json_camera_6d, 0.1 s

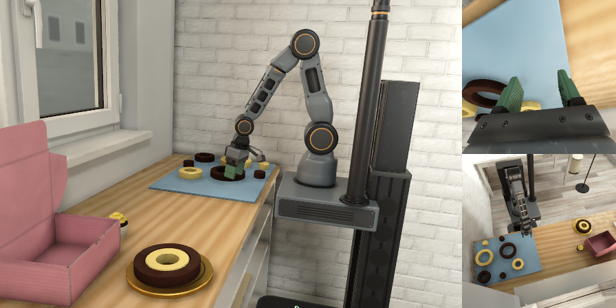R 11 70 1381, -20 93 30, -44 19 -88, 60. Base. Camera 475, 5 -97 -23
{"arm": {"position": [0.011, 0.070, 1.381], "rotation": [0.877, 0.310, -0.368, -0.437, 0.192, -0.879], "gripper": 0.060}, "base": [0.000, 0.000, 0.000]}

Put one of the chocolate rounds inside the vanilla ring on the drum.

{"arm": {"position": [0.033, 0.057, 1.434], "rotation": [0.812, 0.337, -0.476, -0.550, 0.173, -0.817], "gripper": 0.060}, "base": [0.000, 0.000, 0.000]}
